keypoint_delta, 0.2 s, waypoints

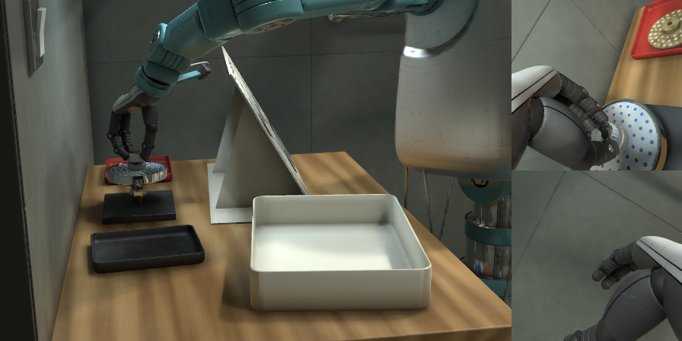R 369 415 1939, -36 84 40, -22 -50 84, 70, tips 15 4 125, 21 89 125, 4 90 125. L -224 352 1449, 0 100 -1, 84 0 -54, 20, tips 16 -30 124, 21 -66 125, 4 -65 125. Base. Camera 465, -1 26 97, 100 2 0

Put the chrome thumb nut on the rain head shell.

R500500500500498504502502496t500500499i500500500m500500500 L500500499484500501519500497t501485496i499514496m501505498 B500500500
